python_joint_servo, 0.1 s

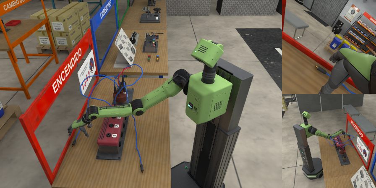R joints 46 22 53 -62 23, 703 -421 82, 8 -4 -100, 83 -55 9, 96, tips 16 -12 123, 21 106 124, 4 107 125, -13 107 122. Torso joints 692. Base. Camera 821 684 1149, -38 -71 -59, -87 49 -3
arm.servo_j([0.807, 0.380, 0.933, -1.079, 0.403])
arm.gripper.move(0.096)
arm.move_thumb(0.016, -0.012, 0.123)
arm.move_index(0.021, 0.106, 0.124)
arm.move_middle(0.004, 0.107, 0.125)
arm.move_ring(-0.013, 0.107, 0.122)
torso.move(0.692)
base.move(0.000, 0.000, 0.000)

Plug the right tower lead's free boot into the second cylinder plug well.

arm.servo_j([0.831, 0.376, 0.833, -1.043, 0.434])
arm.move_thumb(0.015, -0.012, 0.123)
arm.move_index(0.022, 0.106, 0.124)
arm.move_ring(-0.012, 0.107, 0.122)
